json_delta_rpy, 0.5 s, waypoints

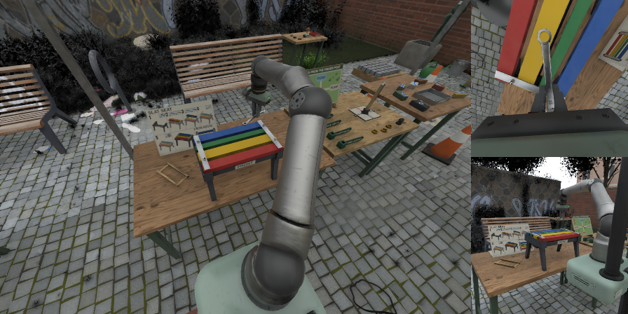R 640 -246 371, 0 0 -100, 88 48 0, 13. Camera 5 121 862, 62 -25 -75, -37 -93 0

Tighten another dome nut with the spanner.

{"arm": {"position": {"x": -32.4, "y": -15.6, "z": -102.3}, "rotation": {"roll": -0.1, "pitch": 0.0, "yaw": 12.2}, "grip": 0.00}}
